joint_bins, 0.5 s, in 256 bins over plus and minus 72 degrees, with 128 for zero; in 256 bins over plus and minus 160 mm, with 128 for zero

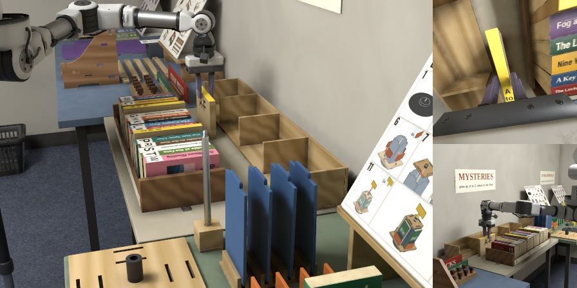R joints -59 98 95 84 81 86 67, 796 171 114, 0 0 -100, -100 3 0, 26. Torso joints 618. Base. Camera 355 -1510 630, 25 89 -37, 96 -28 -2

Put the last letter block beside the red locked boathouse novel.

128 128 128 128 128 128 128 23 128 128 128 128
